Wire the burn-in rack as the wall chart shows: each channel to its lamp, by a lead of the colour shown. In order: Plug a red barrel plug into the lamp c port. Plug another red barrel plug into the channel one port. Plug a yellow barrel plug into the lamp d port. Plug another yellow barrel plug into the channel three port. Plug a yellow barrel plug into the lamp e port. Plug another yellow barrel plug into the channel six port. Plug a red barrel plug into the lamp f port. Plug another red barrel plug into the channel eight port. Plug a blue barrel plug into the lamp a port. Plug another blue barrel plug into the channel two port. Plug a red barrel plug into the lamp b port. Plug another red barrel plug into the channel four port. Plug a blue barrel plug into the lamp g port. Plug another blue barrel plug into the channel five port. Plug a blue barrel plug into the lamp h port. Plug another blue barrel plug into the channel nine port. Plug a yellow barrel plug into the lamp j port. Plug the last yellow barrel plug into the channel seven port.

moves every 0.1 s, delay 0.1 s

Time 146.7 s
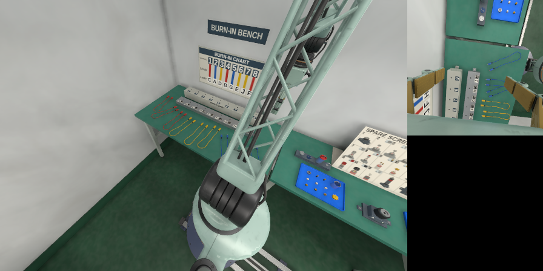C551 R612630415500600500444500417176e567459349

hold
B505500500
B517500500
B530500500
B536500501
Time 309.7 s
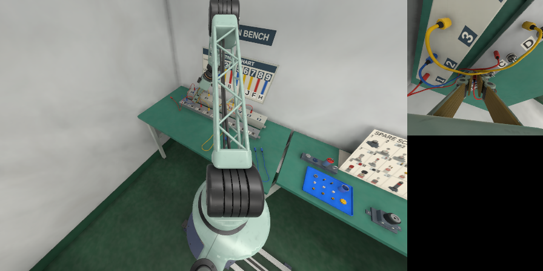C551 R480692514453588504491500400012e520531429

R503499496
hold
hold
hold
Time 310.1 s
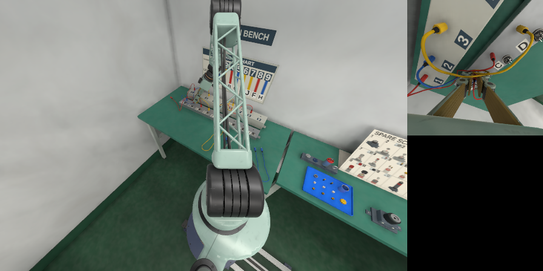C551 R481691513453588504491500400012e520531429

R501500500501500502500
R502500500501500503500
R502502500501500503500
R501504500
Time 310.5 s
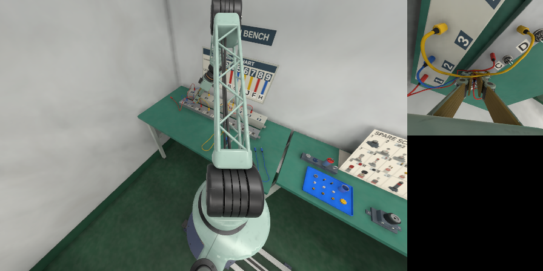C551 R482692513451587505492501400012e522531429

R500506500
R500507499
R500509499
R500511500
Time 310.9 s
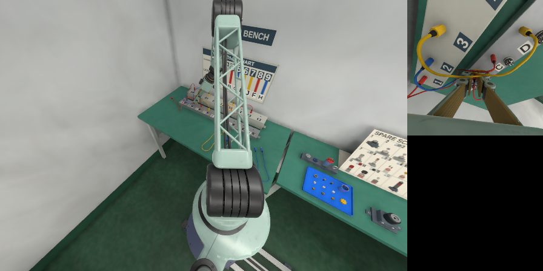C551 R481693513450586505492501400012e522533430

R500511500
R500510500
R500503500
R500499499
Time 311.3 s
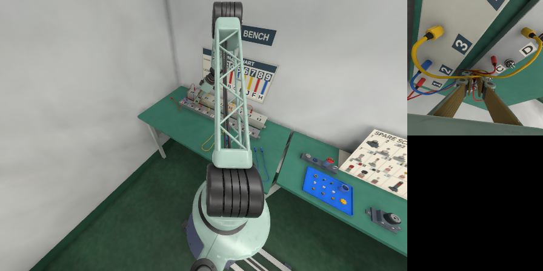C551 R481695513449586505492501400012e523534430

R500498499
hold
hold
R500500500500500500500
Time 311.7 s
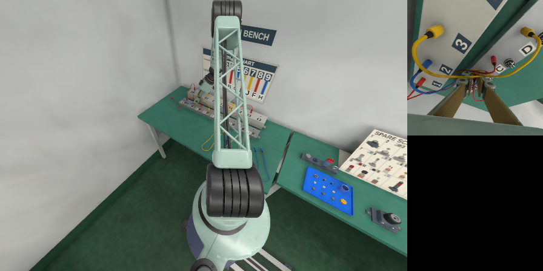C551 R481695513450587505491501400012e522533430

hold
hold
hold
R500500500500500500514
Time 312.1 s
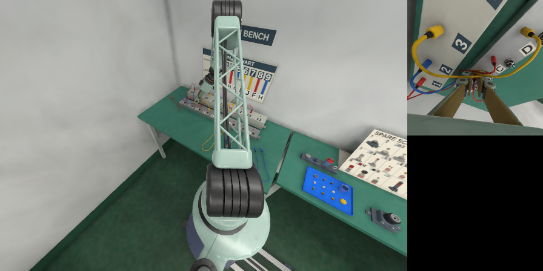C551 R481695513450587505491501400012e522533430

hold
hold
hold
R501495500
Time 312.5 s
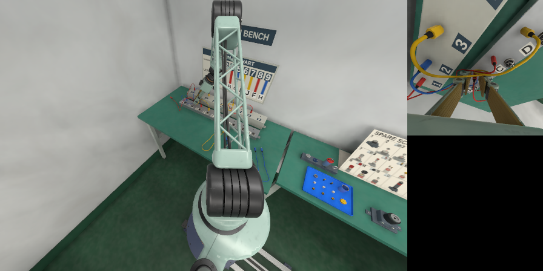C551 R481695513450587506491502400026e522533430

R502485499499500500500
R503471498
R504458497499499500500
R504449497499498498500
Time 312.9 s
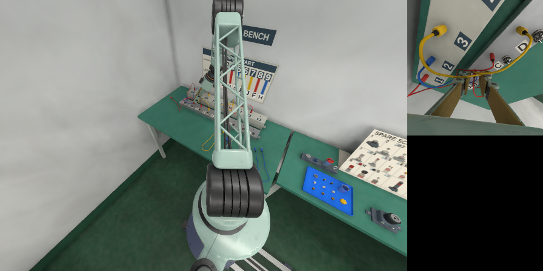C551 R482686512450587505491501400026e523525426

R503447498499496495500
R499448500498494493500
R494449502498492489500
R488452505498491486500
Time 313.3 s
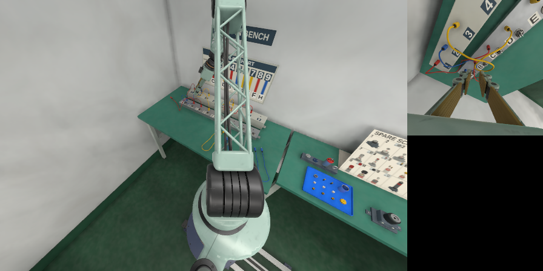C551 R483664512457590502497501400026e518511418

R480457509499490485500
R475467513500490484500
R471475514501490483500
R469482514503490483500
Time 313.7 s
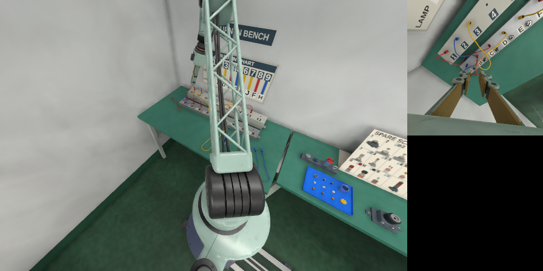C551 R475646516477597498511500401026e503507415

R468488515504490484500
R468492515505490484500
R467495515507489484500
R467497514508489485500
